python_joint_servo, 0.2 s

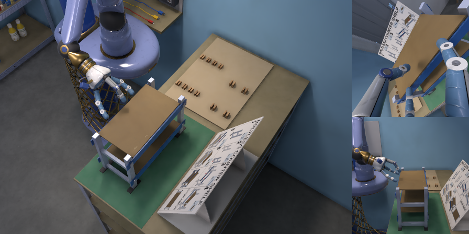R joints 53 6 -23 135 84 62 45, 364 -293 269, 89 0 -46, -46 0 -89, 89, tips 0 -9 147, 78 19 146, -60 31 148. Torso joints 579. Base. Camera 938 -775 1259, -32 45 -83, 81 59 1
arm.servo_j([0.919, 0.107, -0.398, 2.351, 1.461, 1.079, 0.785])
arm.gripper.move(0.089)
arm.move_thumb(0.000, -0.009, 0.147)
arm.move_index(0.078, 0.019, 0.146)
arm.move_middle(-0.060, 0.031, 0.148)
torso.move(0.579)
base.move(0.000, 0.000, 0.000)

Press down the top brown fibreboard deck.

arm.servo_j([0.916, 0.128, -0.394, 2.346, 1.480, 1.080, 0.768])
arm.gripper.move(0.088)
arm.move_index(0.077, 0.019, 0.146)
